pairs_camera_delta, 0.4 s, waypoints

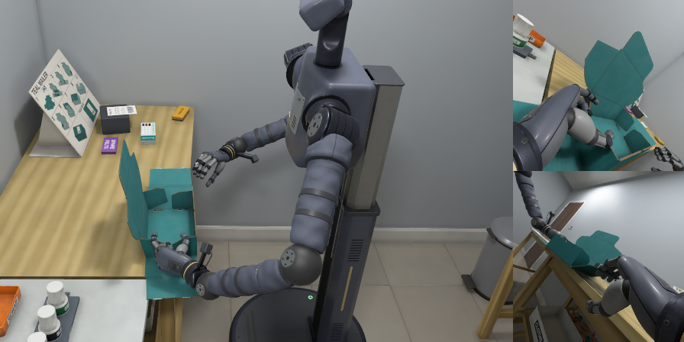R -182 30 1882, -48 83 -26, -26 -42 -87, 55, tips 15 13 125, 21 82 126, 4 83 125, -12 83 122, -27 83 111. L -251 190 1519, -15 -46 87, 98 7 21, 41, tips 21 -9 122, 15 -87 125, 6 -44 75, -10 -40 66, -21 -39 60. Base. Camera 1880, 7 -84 -54

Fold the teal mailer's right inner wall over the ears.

R: position x=-33 y=+11 z=-6 rotation rx=-6.8 ry=+9.0 rz=+11.8 grip=+2 thumb thumb_x=+0 thumb_y=-3 thumb_z=+0 index index_x=+0 index_y=+1 index_z=+0 middle middle_x=+0 middle_y=-1 middle_z=+0 ring ring_x=+0 ring_y=+0 ring_z=+0 little little_x=-1 little_y=+3 little_z=-1 | L: position x=+2 y=+17 z=+9 rotation rx=-0.9 ry=+0.1 rz=-0.3 grip=+9 thumb thumb_x=-26 thumb_y=+8 thumb_z=-4 index index_x=-5 index_y=-3 index_z=-1 middle middle_x=+0 middle_y=+1 middle_z=+1 ring ring_x=+0 ring_y=+0 ring_z=+0 little little_x=+0 little_y=+0 little_z=+0 | base forward=+0 left=+0 turn_left=+0.0
